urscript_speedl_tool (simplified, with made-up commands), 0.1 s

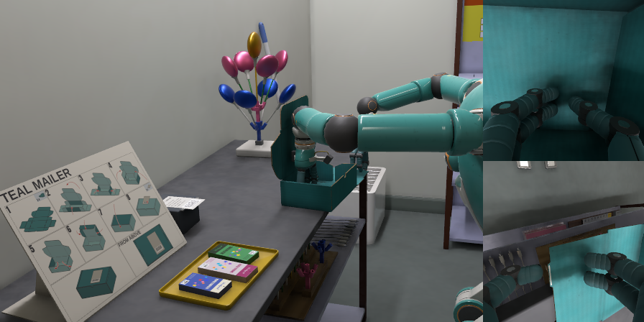R 371 596 1825, -20 90 -40, -43 -44 -79, 43, tips 0 -31 130, 12 30 130, -12 29 131. L 162 573 1581, 0 100 0, -49 0 -87, 12, tips 0 15 146, 12 -14 147, -12 -14 147. Base. Camera 593, -2 28 96, 100 6 0

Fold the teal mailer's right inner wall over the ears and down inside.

right: speedl(in_tool([0.000, 0.000, 0.000, 0.00, 0.00, 0.00]), a=5)
right: rq_move(166)
right: set_thumb([0.000, 0.000, 0.000])
right: set_index([0.000, 0.000, 0.000])
right: set_middle([0.000, 0.000, 0.000])
left: speedl(in_tool([0.000, 0.000, 0.000, 0.00, 0.00, 0.00]), a=5)
left: rq_move(217)
left: set_thumb([0.000, 0.000, 0.000])
left: set_index([0.000, 0.000, 0.000])
left: set_middle([0.000, 0.000, 0.000])
set_base([0.000, 0.000, 0.00])
